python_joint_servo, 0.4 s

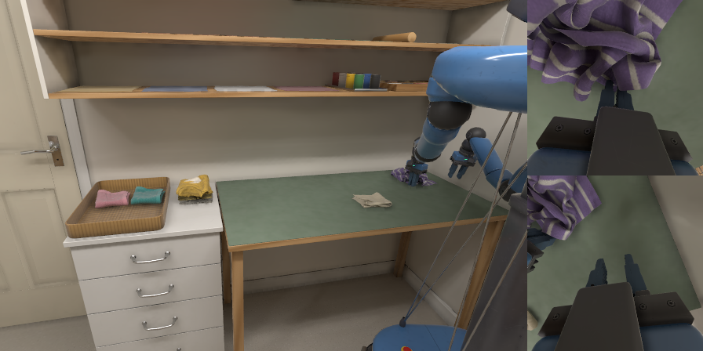R joints -3 21 105 2 -112 11, 573 -179 99, 24 5 -97, -11 -99 -8, 32. L joints -23 50 38 -1 -87 -37, 656 -20 14, 3 1 -100, -86 -51 -3, 8. Torso joints 623. Base. Camera -848 753 620, 93 2 -36, 3 -100 2
right.servo_j([-0.057, 0.360, 1.832, 0.043, -1.950, 0.199])
right.gripper.move(0.032)
left.servo_j([-0.395, 0.876, 0.667, -0.022, -1.522, -0.642])
left.gripper.move(0.008)
torso.move(0.623)
base.move(0.000, 0.000, 0.000)

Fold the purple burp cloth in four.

right.servo_j([-0.057, 0.362, 1.828, 0.043, -1.949, 0.199])
left.servo_j([-0.393, 0.885, 0.642, -0.025, -1.507, -0.644])
left.gripper.move(0.006)
